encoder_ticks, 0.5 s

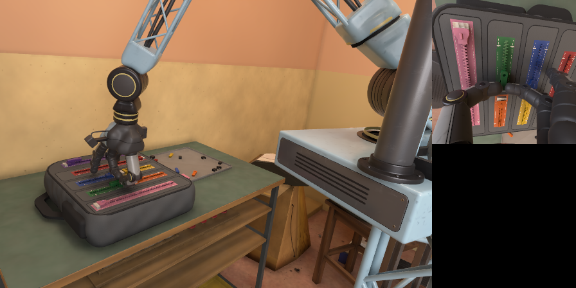R joints -55 42 0 110 -12 22 44, 452 523 821, 13 5 -99, 92 37 14, 4, tips 0 -15 158, 30 95 176, 0 12 160, -30 95 176. Torso joints 501. Base. Camera -307 629 1184, 85 -44 -30, -43 -90 9
1423,2527,2048,3300,1913,2293,2550,4,0,-15,158,30,95,176,0,12,160,-30,95,176,501,0,0,2048

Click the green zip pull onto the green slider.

1423,2522,2048,3301,1914,2296,2549,0,0,-9,155,30,94,176,0,1,155,-30,95,176,501,0,0,2048
